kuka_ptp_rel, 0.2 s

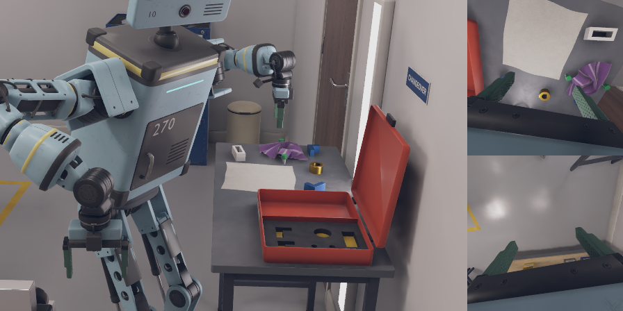R joints 43 107 -54 124 -92 59 -105, 275 -502 117, -1 -1 -100, 78 62 -1, 110. L joints 121 125 -96 139 -91 99 -132, 179 493 209, 0 -1 -100, -55 83 -1, 110. Torso joints 472. Base. Camera 1173 -1378 887, -50 79 -36, 84 54 4

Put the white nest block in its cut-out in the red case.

R: PTP_REL {A1 0.07, A2 0.18, A3 0.01, A4 0.17, A5 0.05, A6 -0.06, A7 0.04}
L: PTP_REL {A1 -4.41, A2 11.35, A3 -1.72, A4 0.12, A5 -3.74, A6 -5.27, A7 -8.69}
